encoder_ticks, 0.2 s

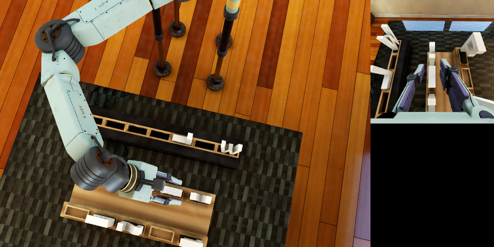R joints 49 82 -74 94 -67 79 -48, 757 121 871, -2 64 -76, 100 4 0, 36. Torso joints 580. Base. Camera 784 156 1745, -23 -6 -97, -27 96 1
2607,2985,1208,3122,1286,2948,1506,36,580,0,0,2048

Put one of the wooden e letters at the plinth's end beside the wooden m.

2610,2980,1203,3125,1281,2945,1504,36,580,0,0,2048
